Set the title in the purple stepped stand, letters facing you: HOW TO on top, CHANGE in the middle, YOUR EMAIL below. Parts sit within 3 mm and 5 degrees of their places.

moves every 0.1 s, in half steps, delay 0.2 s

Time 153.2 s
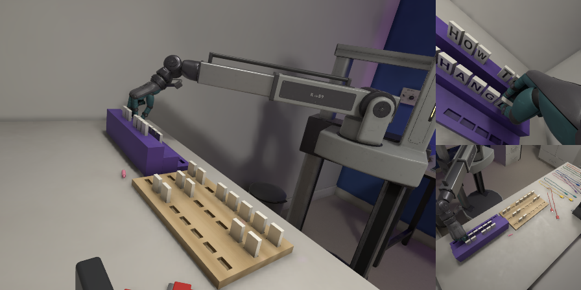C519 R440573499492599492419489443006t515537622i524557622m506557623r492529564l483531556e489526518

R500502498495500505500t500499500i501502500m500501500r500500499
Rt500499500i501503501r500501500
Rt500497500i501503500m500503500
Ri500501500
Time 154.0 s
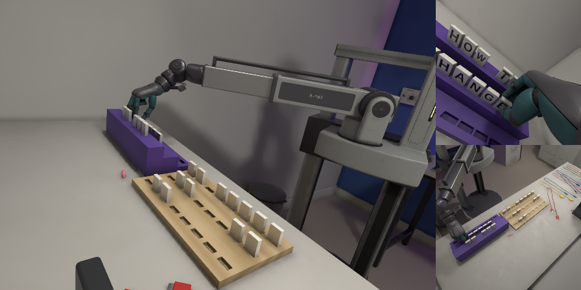C519 R440572499485598488420481444015t515532622i525562623m506562623r492529566l483531557e492527520

R550454442504498497500
R569482418502498496500r500501503l499501504
R578500407502498496500r500501502
R580506407505498495500r500501502l500501502
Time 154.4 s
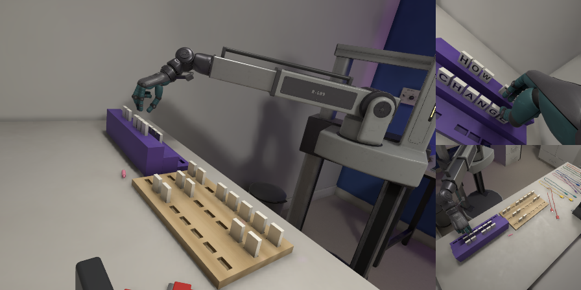C519 R448561490487599489420483443018t515531622i524564622m506565623r491530576l482532567e498517514

R580504407l501501503
R580504407503498494500
R581506405503498494500l500500501
R581506405503498494500l500500501
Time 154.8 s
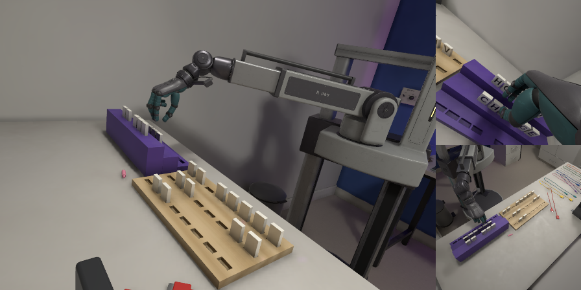C519 R469562467491599492420488441019t515531622i524564622m506565623r492531578l482533570e518517491

R581504405505498495500
R578504407505498495500
R578508407503498494500
R578514409503498494500
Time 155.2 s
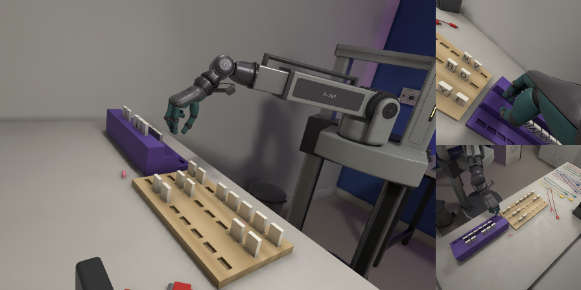C519 R487563446494600496420493440019t515531622i524564622m506565623r492531578l482532570e534517473

R569530420
R552550436501498496500
R531556462
R512548483
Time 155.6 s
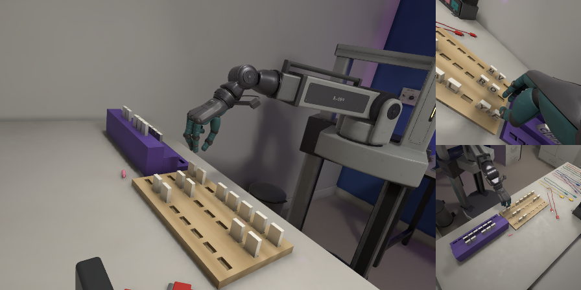C519 R501568430496600497420496440019t515531622i524564622m506565623r492531578l482532570e544519462

R503532494
hold
hold
hold
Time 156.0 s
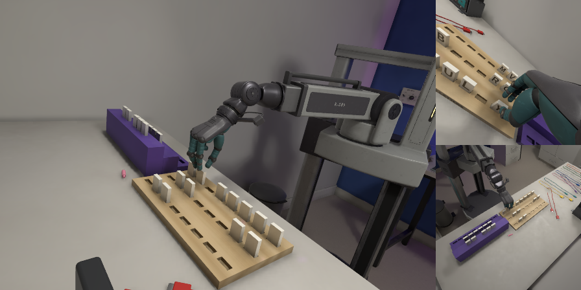C519 R504577427498600497421496439019t515531622i524564622m506565623r492531578l482532570e548527458

hold
hold
R498502500
hold
R498500500
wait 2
